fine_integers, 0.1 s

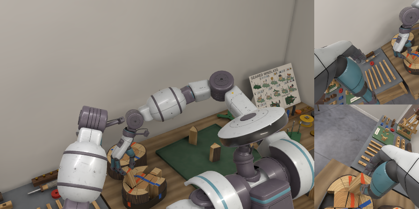R 599 265 211, -12 -15 -98, -5 99 -14, 26, tips 21 33 153, 30 79 155, 6 81 154. L 433 477 515, 0 0 -100, -100 0 0, 119, tips 21 14 152, 30 -130 154, 6 -130 154. Base. Camera -606 812 1368, 73 -44 -52, -52 -85 -1
59942,26507,21088,587,-30095,2234,2640,2146,3316,15279,3031,7901,15459,590,8091,15402,43322,47693,51523,22200,-22206,-27,11900,2145,1365,15190,2991,-12964,15358,581,-13014,15448,0,0,0

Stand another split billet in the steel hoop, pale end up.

59959,26463,20942,607,-30102,2223,1181,2342,5039,14816,2982,6618,15074,602,7538,15220,43315,47641,51551,22202,-22208,-31,11900,2144,1365,15190,2992,-12962,15359,583,-13013,15448,-12,-6,2
